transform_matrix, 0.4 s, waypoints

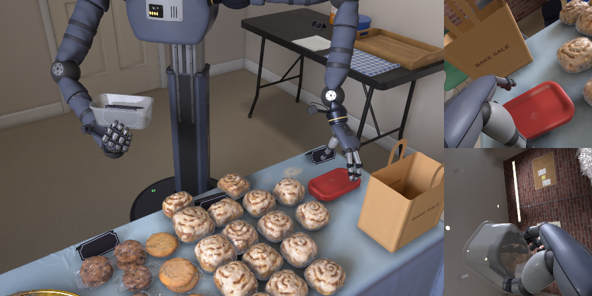R 500 -5 282, -4 50 86, 100 8 0, 69, tips 14 6 124, 21 90 125, 4 90 125, -13 90 122, -28 86 109. L 301 601 71, 12 -11 -99, -70 -71 0, 96, tips 12 16 121, 22 -113 121, 4 -115 124, -10 -43 56, -22 -42 51. Camera 1399 461 835, -81 -17 -55, -21 98 1
right matrix: 0.070 0.997 -0.039 0.500 -0.860 0.080 0.504 -0.005 0.506 -0.002 0.863 0.282; gripper: 0.069; thumb: 0.014 0.006 0.124; index: 0.021 0.090 0.125; middle: 0.004 0.090 0.125; ring: -0.013 0.090 0.122; little: -0.028 0.086 0.109
left matrix: 0.702 -0.702 0.122 0.301 -0.692 -0.712 -0.114 0.601 0.167 -0.004 -0.986 0.071; gripper: 0.096; thumb: 0.012 0.016 0.121; index: 0.022 -0.113 0.121; middle: 0.004 -0.115 0.124; ring: -0.010 -0.043 0.056; little: -0.022 -0.042 0.051

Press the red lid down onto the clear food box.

right matrix: 0.070 0.997 -0.039 0.500 -0.860 0.080 0.504 -0.005 0.505 -0.001 0.863 0.283; gripper: 0.054; thumb: 0.017 0.049 0.115; index: 0.020 0.065 0.123; middle: 0.004 0.077 0.124; ring: -0.013 0.084 0.122
left matrix: 0.685 -0.719 0.120 0.317 -0.709 -0.695 -0.117 0.602 0.167 -0.005 -0.986 0.023; thumb: 0.012 0.017 0.121; index: 0.022 -0.112 0.122; middle: 0.004 -0.114 0.124
